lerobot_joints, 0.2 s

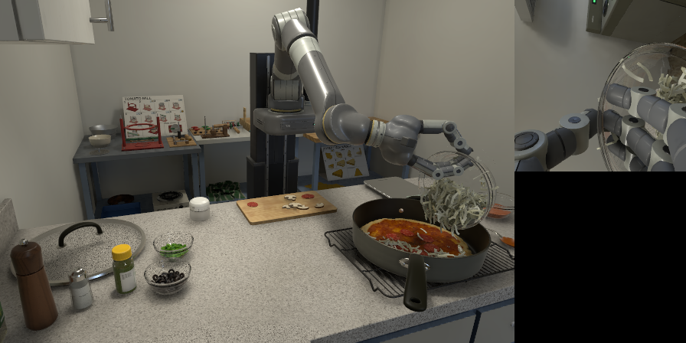R joints 23 55 18 77 61 71 24, 839 103 1194, 47 86 -19, 2 -23 -97, 0, tips 0 -10 174, 30 13 175, 0 11 179, -30 19 180. Torso joints 889. Base. Camera 1430 -556 1415, -90 28 -33, 30 95 0
{"j1.pos": 22.8, "j2.pos": 54.9, "j3.pos": 18.1, "j4.pos": 77.0, "j5.pos": 61.1, "j6.pos": 71.3, "j7.pos": 24.2, "grip.pos": 0, "thumb_x.pos": 0.0, "thumb_y.pos": -9.6, "thumb_z.pos": 174.0, "index_x.pos": 30.3, "index_y.pos": 13.3, "index_z.pos": 175.4, "middle_x.pos": 0.0, "middle_y.pos": 10.8, "middle_z.pos": 179.4, "ring_x.pos": -30.3, "ring_y.pos": 18.7, "ring_z.pos": 180.5, "t1.pos": 889.0, "forward.pos": 0.0, "left.pos": 0.0, "turn_left.pos": 0.0}

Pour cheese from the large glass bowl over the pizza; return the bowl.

{"j1.pos": 23.2, "j2.pos": 52.6, "j3.pos": 20.5, "j4.pos": 83.8, "j5.pos": 66.2, "j6.pos": 69.4, "j7.pos": 20.6, "grip.pos": 0, "thumb_x.pos": 0.0, "thumb_y.pos": 16.0, "thumb_z.pos": 158.9, "index_x.pos": 30.3, "index_y.pos": 3.4, "index_z.pos": 171.6, "middle_x.pos": 0.0, "middle_y.pos": -9.1, "middle_z.pos": 170.4, "ring_x.pos": -30.3, "ring_y.pos": -5.4, "ring_z.pos": 171.0, "t1.pos": 889.4, "forward.pos": 0.0, "left.pos": 0.0, "turn_left.pos": 0.0}
